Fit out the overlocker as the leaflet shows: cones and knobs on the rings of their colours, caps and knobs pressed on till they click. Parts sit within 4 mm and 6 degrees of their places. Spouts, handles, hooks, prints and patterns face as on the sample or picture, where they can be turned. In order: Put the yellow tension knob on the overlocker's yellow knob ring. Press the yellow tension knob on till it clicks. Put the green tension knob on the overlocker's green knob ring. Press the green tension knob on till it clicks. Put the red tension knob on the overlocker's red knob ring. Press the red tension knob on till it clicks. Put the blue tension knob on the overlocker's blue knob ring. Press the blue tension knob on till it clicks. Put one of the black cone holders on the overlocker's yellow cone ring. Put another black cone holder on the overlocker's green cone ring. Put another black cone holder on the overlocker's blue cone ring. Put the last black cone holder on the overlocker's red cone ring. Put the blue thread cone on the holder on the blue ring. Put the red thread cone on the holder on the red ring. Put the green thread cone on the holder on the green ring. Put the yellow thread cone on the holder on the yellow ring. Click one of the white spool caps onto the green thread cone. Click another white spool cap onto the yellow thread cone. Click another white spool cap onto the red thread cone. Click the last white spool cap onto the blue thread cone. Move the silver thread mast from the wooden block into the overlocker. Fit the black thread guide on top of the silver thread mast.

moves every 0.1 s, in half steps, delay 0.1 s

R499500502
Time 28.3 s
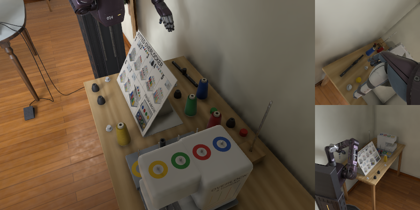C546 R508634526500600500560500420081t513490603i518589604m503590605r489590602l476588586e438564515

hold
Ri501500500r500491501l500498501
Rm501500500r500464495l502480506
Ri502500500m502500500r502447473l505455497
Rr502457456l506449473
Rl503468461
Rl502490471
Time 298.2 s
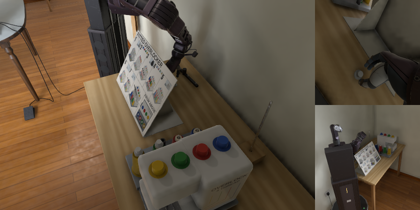C546 R517680474511599510428515433034t513516604i520563605m505563605r491534556l482533550e503586449

R502532501
R500526500
R499514502
R499506502
hold
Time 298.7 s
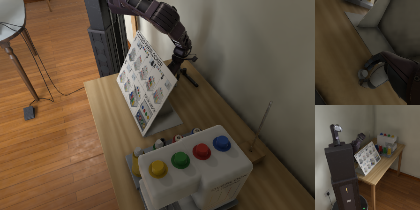C546 R517687473511599510428515433034t513516604i520563605m505563605r491534556l482533550e504591450

hold
hold
R501500503t500505500i500496500m500495500
R501502503
Rt500505500i500496500m500495500
Rt500504500i500496500m500495500
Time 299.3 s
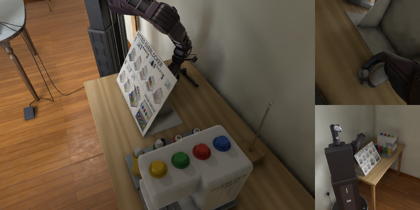C546 R517688474511599510428515433026t513520604i520559605m505558605r491534556l482533550e504592451

Rt500504500i500496500m500495500
Rt499504500i500496500m500495500
Rt499504500i500496500m500495500
Rt500504500i500496500m500495500
Rt500504500i500496500m500494500
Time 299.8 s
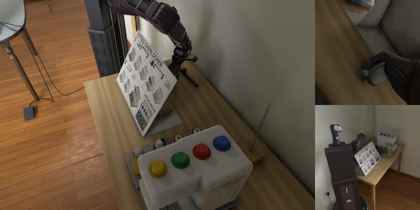C546 R517688474511599510428515433015t512525605i520554605m505551606r491534556l482533550e504592451

Rt500499500i500496500m500500499
Rt500504499i500499500m500498499
Rt501511497i500498499m500496498r500500498l500500499
R499494502t502514496i499497499m500494498l500500498
R499486502t501510497m500495498r500500497
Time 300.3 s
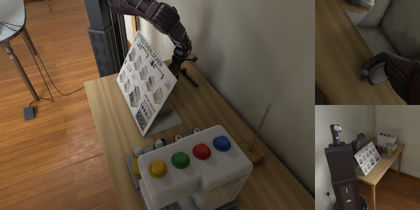C546 R517687474511599510428515433012t513527604i520552605m505549605r492534555l482533549e504592451

R499470502t501509497i499494498l501500498e496474494
R499458502m499494498r500500498l501500498
R511464494498500495500r500500498
R526476485495502487500t500510497r500500498l500500498
R548486473490502478500t500511497r500500498l500500498
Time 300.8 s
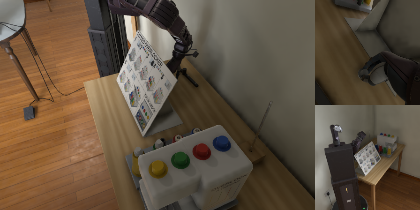C546 R519680472514599510428517433011t513527604i520552605m505548606r492534551l483533546e503586449

R566488463486500470500r500500498
R578484455487498464500t500509498m500496498r500500498l500501498
R579480453488496462500t501510497r500501498
R577474450488494462500t501512496i499494498m500495497
R574470449487492464500t501513496m500494497l500501499
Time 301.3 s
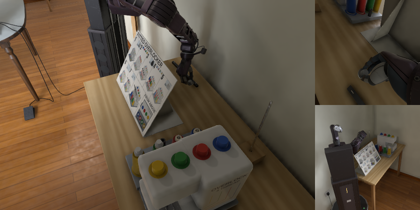C546 R537676461541591500435529430011t513527604i520552605m505548606r492534548l482534544e501583448

R571466450489490465500t501513496i499493498r500501499e477500484
R568462446489488465500e470504479
R564458447489484465500e464506476
R560454445486482466500r499501499e459508474
R553452446485480468500
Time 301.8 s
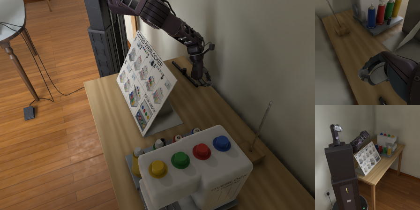C546 R556666447566575498454539420010t513527604i520552605m505549605r492535547l482535543e495583444

R547446446485480470500
R540446447482478471500
R533444447481478473500
R527440446480478474500
R522440448480478476500
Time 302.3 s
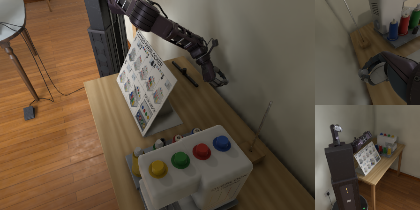C546 R568652433583556503480535409010t513527604i520552605m505549605r491536547l482535543e486582439

R515440450477476477500
R508440449476476479500
R501438451473476482500
R495438450472476484500t501511497m500495498
R488440451473476486500t500509497i499494498
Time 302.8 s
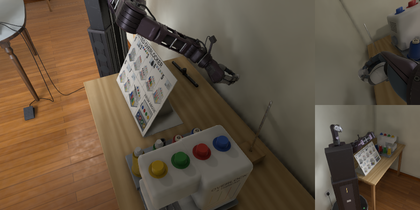C546 R571636420590542511505516401010t513527604i520552605m505549605r491536547l482535543e475582435

R481440453473476486500t500509498m500496498
R475440452472474490500
R468444452472474495500t501510497
R456448449472474499500
R444458448476474505500
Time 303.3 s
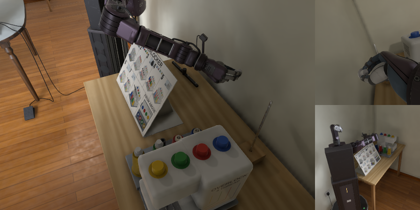C546 R564620406589539523530488405011t512527604i520551605m505549605r491536547l482535543e457583432

R432472445482476516500
R425486442486478527500
R426502449492484534500e462492502
R429518453497492538500e471506501
R434530455501500539500e480510500
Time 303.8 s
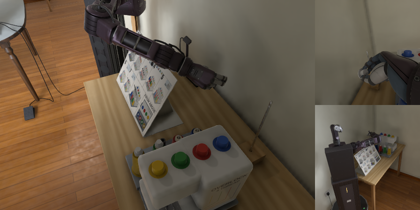C546 R547619393575558532547487413010t512527604i520551605m505549605r491536547l482535543e447582432

R439534459501504539500e491506501
R444536463499506539500e499504497
R449536466497508538500e505500498
R456534466494508539500t502511497i498493498m500495498e512496498
R458534467493508538500t502513496
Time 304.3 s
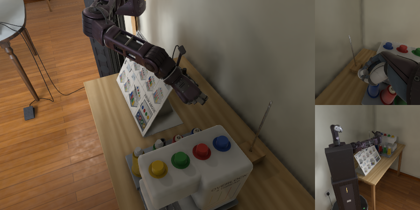C546 R531629382553580528544502410010t512527604i520551605m505549605r491536547l482535543e445584432

R459534468491510537500t501511497
R462530467489510537500t501509498i499494498m500496499
R464526467487510536500t501510497i499493498m500495498
R466524468485510535500t501512497
R468522467482510533500t501513495i499492497
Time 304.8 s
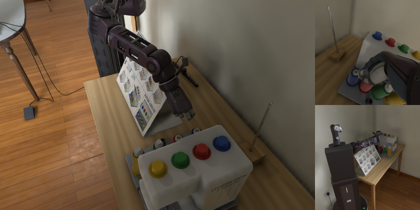C546 R520637372526595517535507407011t513527605i519552605m505549606r491536547l482535543e450583432

R471522466480508533500m500494497e531506498
R477522473481506529500e529510499
R484522480486504522500t501513496e524514499
R489526489489502515500e521510502
R495528496492500508500
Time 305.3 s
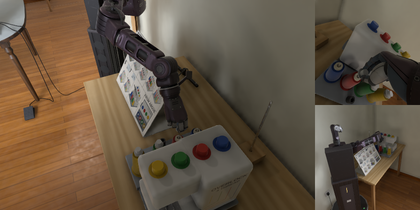C546 R514644364503600502528501404010t512527604i519551605m506548605r491536547l482535543e457584432

R498520499
R499508502
hold
hold
hold
hold
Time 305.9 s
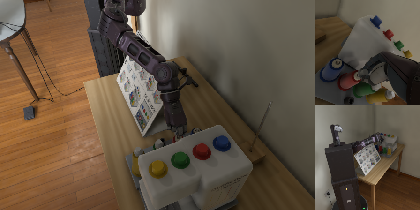C546 R513647363501600500528500404010t512527604i519551605m506548605r491536547l482535543e459585432

R499504502505500504500t502516495i499492497m499494497
R500508500508500506500t503521492i499489496m499491496
R502512501507500503500t503521492
R501516503504500502500i498488496
R499518502t502517494i498490496m500493496
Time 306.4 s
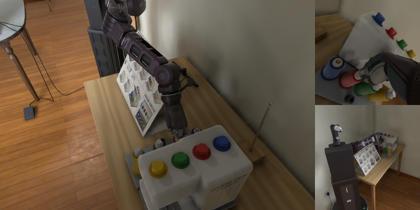C546 R513649363498600504528504404009t512528604i520551605m505548605r491536547l482535543e463586432

R499518502t502514496i498491497m500494498
R498518504
R498520504t502515495
R498522504t502517494m500494497
R498528504t502519493i499491497m500493497
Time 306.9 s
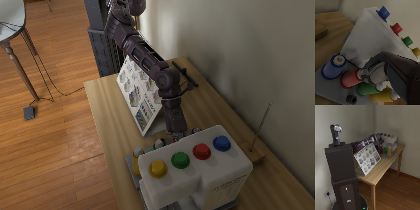C546 R513653363499600504528504404009t512527604i519551605m505547605r491536547l482535543e465588433

R498530504t502521492m499491495
Rt503522491m499490495
hold
hold
hold
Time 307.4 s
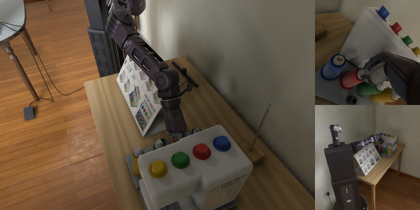C546 R513654363500600503528503404009t512528604i519551604m505547604r491536547l482535543e466589433

R500530504
hold
R500532504
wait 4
R500514504
R500500504
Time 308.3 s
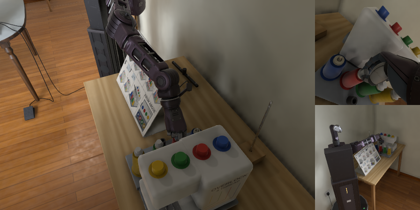C546 R513654363500600503528503404009t512528604i519551604m505547604r491536547l482535543e466589433

R500496504
hold
hold
R500496504
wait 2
R500498504t501511497i499495499m500495498
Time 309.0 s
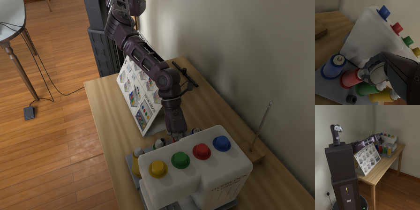C546 R513653363498600505528505404009t512528604i520551605m505547605r491536547l482535543e464588432

Rt500501500i500499500m500499500
R500500504t500498500i500502500m500502500
Rt500496500i500504500m500504500
Rt500491500i500512500m500513500r500500501l500500501
R498498504t501489500i500515500m500516500r501497503l501498502
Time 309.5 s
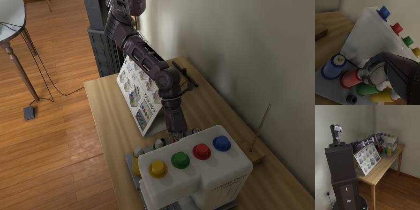C546 R513653363498600504528505404015t512524604i520554605m505551605r491536547l482535543e464588432

R498482504t501493500i500507500m500514500r500498505l500498504
R504466506501500498500m500506500r500499503l500499503
R525466517503496493500i500498500m501500500r500500502l500500502
R547476527505490487500m500498500r500500502l501500501
R568484540506486481500m500498500l501500501
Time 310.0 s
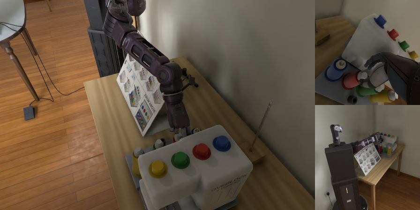C546 R517648365501600506530505405036t513516604i520563605m505564605r492534552l482533547e463586432

R582482548508484475500r500500502l500500501
R588478554510484472500r500500502l500500501
R589474557511484468500l500500501
R588472559512484466500r500500502l500500501
R584472559515486465500l500500501
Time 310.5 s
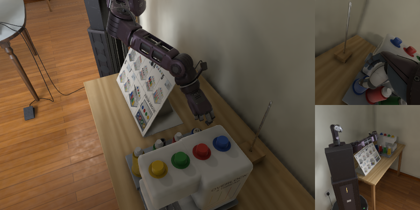C546 R541642379525595517546504411035t513515604i520563605m505563605r492534555l482533548e466586433

R581470560516490463500l500500501
R577470559516492463500
R570468556516494463500l501500501
R565468551517496464500
R560468547517500464500e513506501
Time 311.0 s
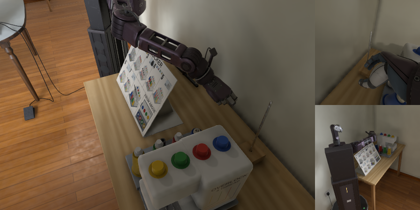C546 R561634393552579532552500415035t513515604i520563605m505563605r492534556l482533550e469588433

R556470543519504465500
R549470538519508465500
R541474530520512467500
R536478524521514470500
R532482518522516473500
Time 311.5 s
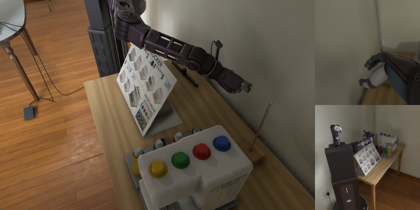C546 R573627401573557539547500412035t513515604i520563605m505563605r492534556l482533550e471589434

R528488512522520474500
R522494509523524477500
R517500505522526479500
R510506498523528481500e527476509
R504514495521530485500e522490509
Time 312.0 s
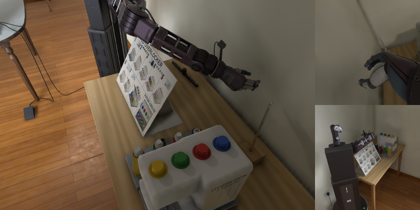C546 R580625402589532532530511405035t513515604i520563605m505563605r492534556l482533550e477585435

R499524493522530490500e521500507
R497528492522532494500e519506506
R492536494523532497500e517510505
R488542497522534499500e514512504
R485548500522532500500e511518505
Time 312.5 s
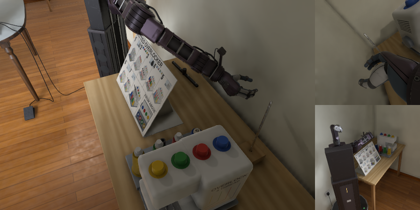C546 R580632399597521511505528404035t513515604i520563605m505563605r492534556l482533550e482584437

R481554505523534503500e509522504
R477556508522532505500e507524503
R474560515522532509500e507526503
R474562521521532511500
R471564533521532513500
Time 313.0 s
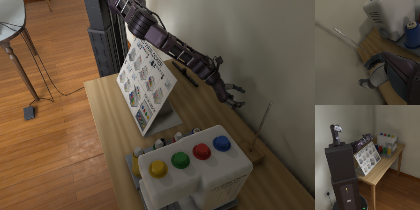C546 R574647400596526487476546414035t513515604i520563605m505563605r492534556l482533550e484590438

R467568542520532515500
R464568554519530517500
R464568565518528519500e517526511
R463562578517526520500
R462556590515524521500
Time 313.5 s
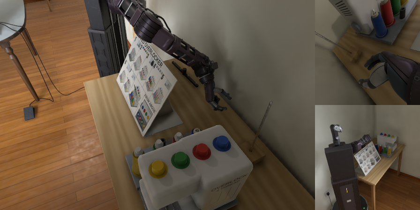C546 R565665412585543469448554433035t513515604i520563605m505563605r492534556l482533550e489594440

R463544597509518521500
R465534603507514520500
R466522607506510518500e537506524
R468514608505506515500e536500524
R469504610503502514500e542492529
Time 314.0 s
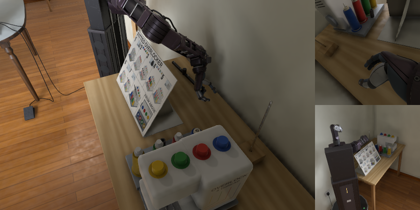C546 R556675437571559462431548445035t513515604i520563605m505563605r492534556l482533550e496598445

R468498612503498514500e547482533
R465492609505496515500e555466540
R461490607506494518500e560458549
R456488603509494521500e556458552
R451488601511492524500e551458554
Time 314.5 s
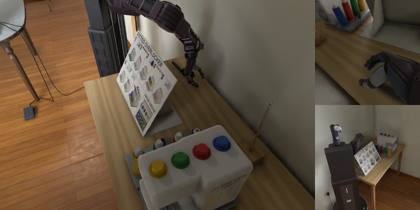C546 R546675465563570466426539445035t513515604i520563605m505563605r492534556l482533550e508592455

R446488597512492527500
R440486596511490531500
R436486590512490533500
R432486589514490534500
R430486583514490534500
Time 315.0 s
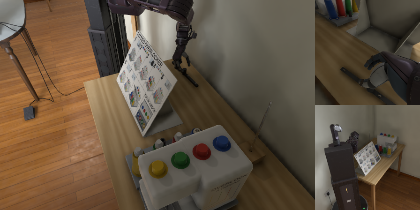C546 R530673489544587478422525442035t513515604i520563605m505563605r492534556l482533550e518587466

R428488578513490536500
R428490574515488537500
R427492571515488537500
R429502566514488534500e529488560
R433512561514490534500
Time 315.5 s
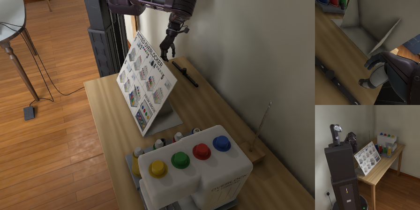C546 R510671508516598492423508436035t513515604i520563605m505563605r492534556l482533550e523588475

R447528547511492526500
R463542532508496516500
R479542515503498508500
R491532507501498503500
R498518504
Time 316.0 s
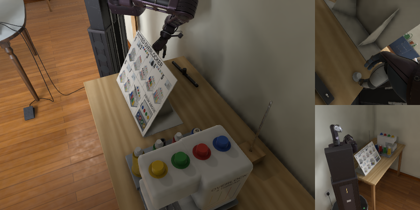C546 R499679517500600499426499432035t513515604i520563605m505563605r492534556l482533550e527595485

R499508502
hold
hold
hold
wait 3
R500514500
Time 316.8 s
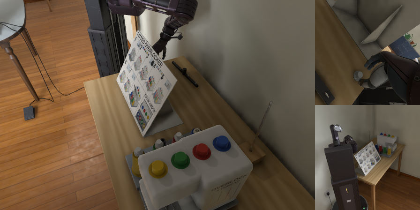C546 R499681517500600499427500432035t513515604i520563605m505563605r492534556l482533550e527597486

R501528498502500501500
R500532500
R500524500
R499514502
R501506503
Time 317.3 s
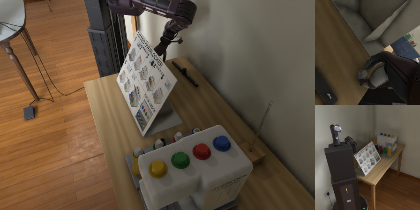C546 R499687516500600500427500432035t513515604i520563605m505563605r492534556l482533550e526601486

hold
R499500502
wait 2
R499502502t500505500i500496500m500496500
hold
R497502501t500505500i500496500m500495500
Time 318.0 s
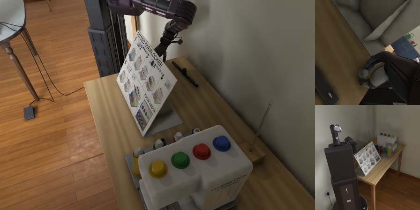C546 R500687517500600500427500432031t513518605i520561605m505561605r492534556l482533550e526602486

Rt500504500i500496500m500495500
R499500502t500504500i500496500m500496500
Rt500504500i500496500m500495500
Rt500504500i500496500m500495500
Rt500504500i500496500m500495500
